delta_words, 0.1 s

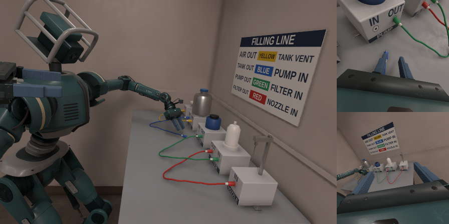R -230 90 433, 89 7 46, 45 8 -89, 110. L 115 434 1149, 51 71 -49, -70 0 -72, 33. Base. Camera 495, 3 29 96, 100 -10 0

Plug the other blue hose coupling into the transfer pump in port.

R right 0 L right 3 down 3 away 1 ccw 1 B500500500
